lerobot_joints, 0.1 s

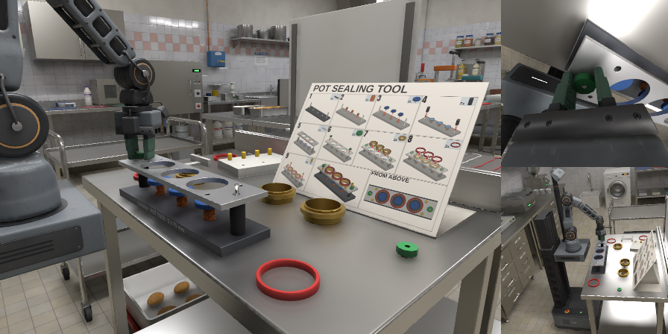R joints -12 -3 141 0 42 -30, 324 55 104, -1 0 -100, 67 -75 0, 31. Torso joints 519. Base. Camera 24 -754 273, 60 76 -24, 78 -62 -1
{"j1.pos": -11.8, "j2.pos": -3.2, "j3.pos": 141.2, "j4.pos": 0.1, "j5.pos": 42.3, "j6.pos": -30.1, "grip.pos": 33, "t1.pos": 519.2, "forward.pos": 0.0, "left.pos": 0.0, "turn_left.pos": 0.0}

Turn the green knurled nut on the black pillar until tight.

{"j1.pos": -11.9, "j2.pos": -2.9, "j3.pos": 141.0, "j4.pos": -0.3, "j5.pos": 42.5, "j6.pos": -0.7, "grip.pos": 25, "t1.pos": 519.2, "forward.pos": 0.0, "left.pos": 0.0, "turn_left.pos": 0.0}
